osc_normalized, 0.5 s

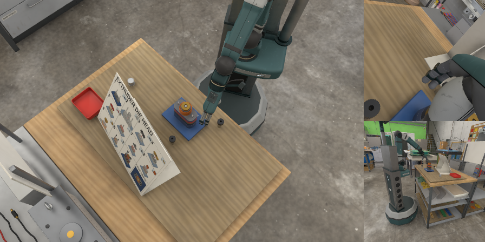R 480 -82 941, 0 2 -100, 97 -26 0, 82, tips 15 -2 125, 21 95 126, 4 95 125. Base. Camera 1040 -69 2137, -38 -9 -92, -27 96 1

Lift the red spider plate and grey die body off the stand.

[-0.015, -0.567, 0.176, 0.032, -0.015, -0.367, -0.70, 0.000, 0.000, 0.000, 0.000, 0.000, 0.000, 0.000, 0.000, 0.000, 0.000, 0.000, 0.000]
